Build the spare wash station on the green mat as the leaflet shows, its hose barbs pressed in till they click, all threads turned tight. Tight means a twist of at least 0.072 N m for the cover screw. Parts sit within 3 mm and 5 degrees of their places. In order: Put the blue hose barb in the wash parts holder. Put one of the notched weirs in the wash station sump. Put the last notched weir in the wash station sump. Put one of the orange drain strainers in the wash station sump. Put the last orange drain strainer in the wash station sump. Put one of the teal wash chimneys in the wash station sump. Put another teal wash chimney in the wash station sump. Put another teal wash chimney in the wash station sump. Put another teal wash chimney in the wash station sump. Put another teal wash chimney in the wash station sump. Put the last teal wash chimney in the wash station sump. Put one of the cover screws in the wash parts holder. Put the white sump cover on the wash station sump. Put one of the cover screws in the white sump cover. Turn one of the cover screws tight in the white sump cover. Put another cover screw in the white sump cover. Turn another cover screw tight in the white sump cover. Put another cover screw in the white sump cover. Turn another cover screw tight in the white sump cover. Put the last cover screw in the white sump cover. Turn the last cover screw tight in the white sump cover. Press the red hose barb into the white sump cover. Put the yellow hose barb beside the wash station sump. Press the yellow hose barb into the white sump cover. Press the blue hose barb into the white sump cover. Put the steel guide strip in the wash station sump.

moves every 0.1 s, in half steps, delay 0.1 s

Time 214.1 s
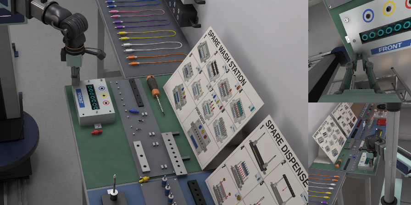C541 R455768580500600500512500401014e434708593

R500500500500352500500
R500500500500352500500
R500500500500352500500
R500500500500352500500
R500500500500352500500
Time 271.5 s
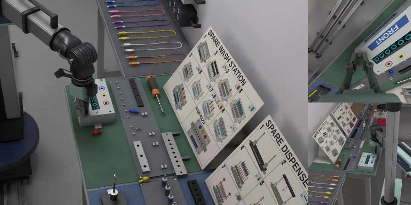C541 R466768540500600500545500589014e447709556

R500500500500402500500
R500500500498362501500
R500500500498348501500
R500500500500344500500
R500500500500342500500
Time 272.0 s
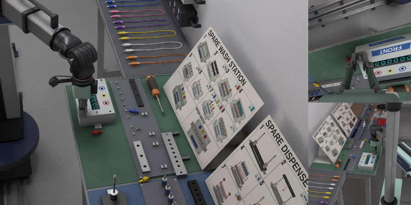C541 R466768540500600500485500599014e448709556

R500500500500342500500
R500500500500340500500
R500500500500340500500
R500500500500340500500
R500500500500342500500
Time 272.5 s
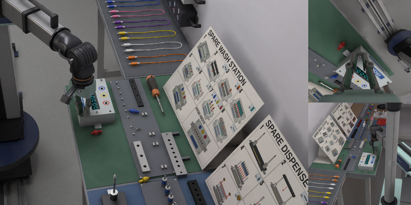C541 R466768540500600500405500531014e447709556

R500500500500342500500
R500500500498342501500
R500500500498340501500
R500500500498340501500
R500500500500340500500
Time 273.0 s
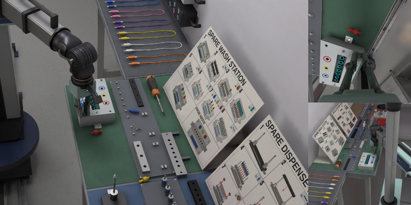C541 R466768540500600500429500430014e447709556

R500500500500342500500
R500500500500342500500
R500500500500342500500
R500500500500342500500
R500500500498340501500
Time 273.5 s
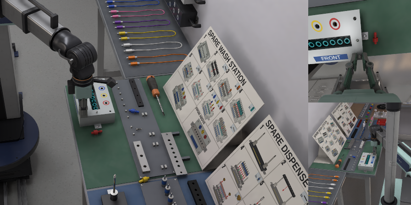C541 R466768540500600500531500405014e447709556

R500500500498340501500
R500500500498340501500
R500500500500342500500
R500500500500342500500
R500500500500350500486
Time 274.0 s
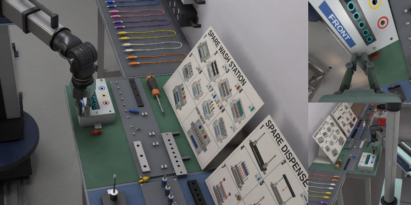C541 R466768540500600500599500485014e448709557

R500500500500390500500
R500500500500438500500
hold
hold
hold
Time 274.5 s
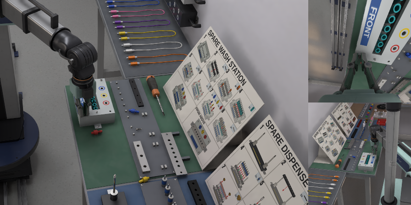C541 R466768540500600500585500552007e448709556

hold
R498500501500548500500
R498500501500598500500
R498500501500638500500
R498500501500652500500
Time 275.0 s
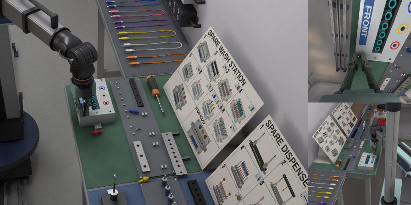C541 R466768540500600500594500535007e447709557

R500500500500658500500
R500500500500658500500
R500500500502658499500
R500500500502658499500
R500500500502660499500
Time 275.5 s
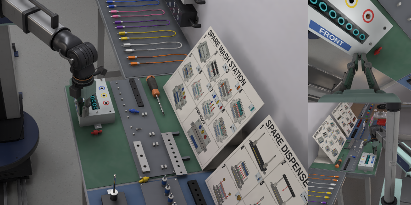C541 R466768540500600499575500434007e448709557

R500500500500660500500
R500500500500660500500
R500500500500658500500
R500500500500658500500
R500500500500658500500
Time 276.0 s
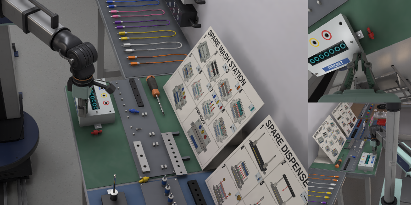C541 R466768540500600500475500403007e448709557

R500500500500660500500
R500500500500660500500
R499500498500660500500
R499498498500658500500
R499500498500658500500
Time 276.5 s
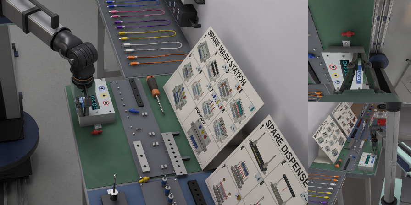C541 R466768540500600500402500479007e448709557

R499500498500658500500
R499500498500660500500
R499500498500660500500
R499500498500660500500
R499500498500658500500
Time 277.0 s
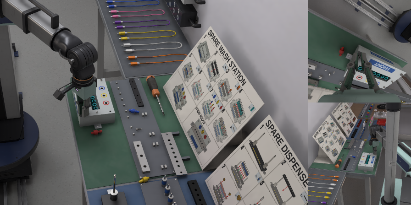C541 R466768540500600500437500578007e448709556

R499500498500658500500
R497500500500652500510
R497500500500610500507
R497500500500564500500
R500500500
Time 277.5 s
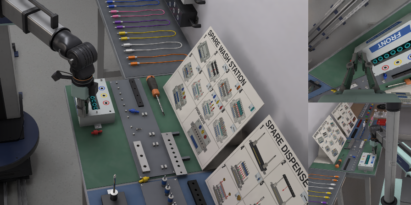C541 R466768540500600500535500594017e447709556

hold
hold
hold
hold
hold
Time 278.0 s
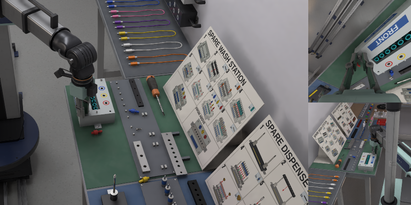C541 R466768540500600500546500589014e447709556

hold
R500500500500450500500
R500500500500402500500
R500500500500362500500
R500500500498348501500
R500500500498342501500
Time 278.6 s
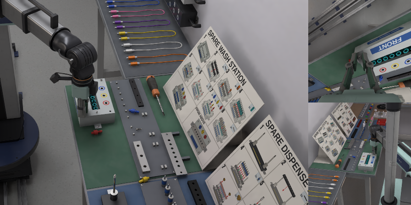C541 R466768540500600500507500600014e447709556

R500500500500340500500
R500500500500340500500
R500500500500342500500
R500500500500342500500
R500500500500342500500
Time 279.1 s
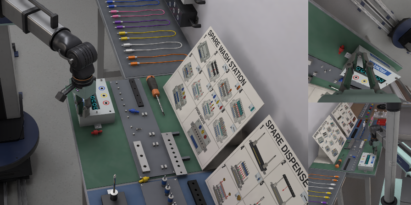C541 R466768540500600500414500551014e447709557

R500500500500340500500
R500500500500340500500
R500500500498340501500
R500500500498342501500
R500500500498342501500
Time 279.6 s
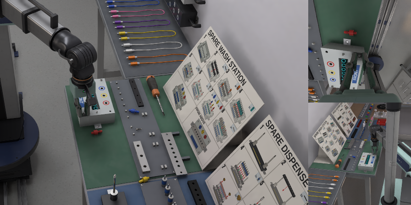C541 R466768540500600500416500446014e447709556

R500500500500342500500
R500500500500340500500
R500500500500340500500
R500500500500340500500
R500500500500342500500
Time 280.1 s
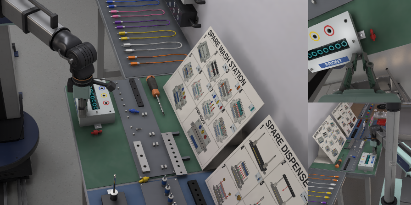C541 R466768540500600500510500400014e447709556

R500500500498342501500
R500500500498342501500
R500500500498340501500
R500500500500340500500
R500500500500340500500
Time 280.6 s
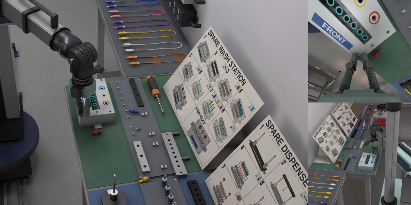C541 R466768540500600500593500464014e448709557

R500500500500350500486
R500500500500390500500
R500500500500438500500
hold
hold
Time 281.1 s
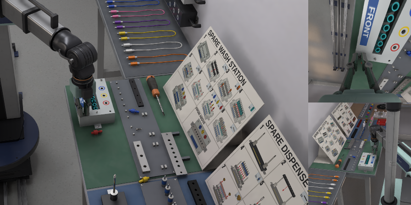C541 R466768540500600500586500551008e448709557

hold
hold
hold
R500500500500548500500
R500500500500598500500
R500500500500638500500
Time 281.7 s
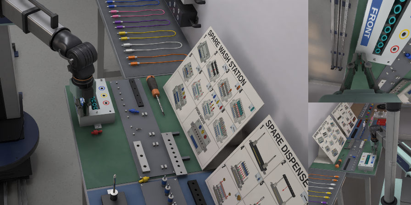C541 R466768540500600500587500549007e447709556

R500500500500652500500
R500500500500658500500
R500500500500658500500
R499500498500660500500
R499500498500658500500
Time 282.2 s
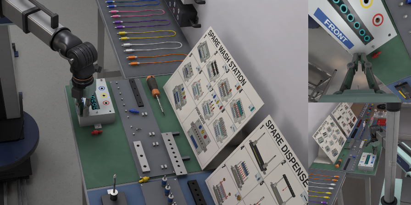C541 R466768540500600500588500452007e448709557

R499500498500660500500
R500500500500658500500
R500500500500660500500
R500500500500660500500
R500500500500660500500
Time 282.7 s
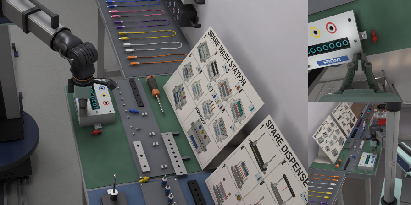C541 R466768540500600500497500400007e448709557

R499500498500658500500
R499500498500658500500
R499500498500658500500
R500500500499660498500
R500500500499660498500
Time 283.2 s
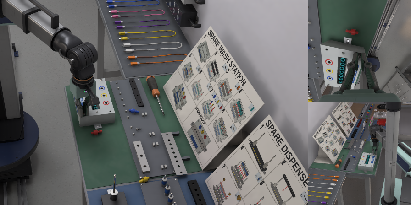C541 R466768540500600500409500458007e448709556

R500500500500660500500
R499500498500654500500
R499500498500632500500
R499500498500606500500
R500500500500586500500
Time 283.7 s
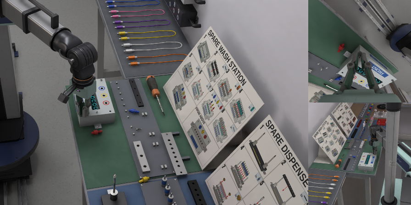C541 R466768540500600500419500559007e448709556

R500500500500576500500
R500500500500574500500
R499500498500572500500
R499500498500572500500
R499500498500568500500
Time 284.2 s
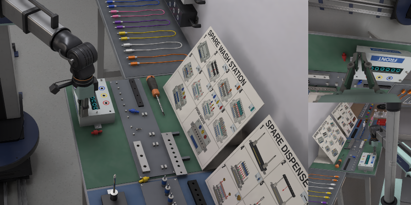C541 R466768540500600500463500593007e448709556

R500500500500550500500
hold
R500500500
hold
hold
